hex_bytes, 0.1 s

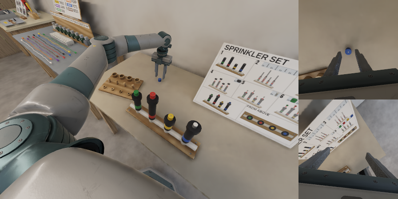R 565 153 239, 0 100 0, 9 0 -100, 128. L 80 525 666, 0 100 0, 88 0 -47, 48. Base. Camera 572, 0 77 64, 100 0 0

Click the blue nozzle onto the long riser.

800800800800800800000801803833800800800A06800800800
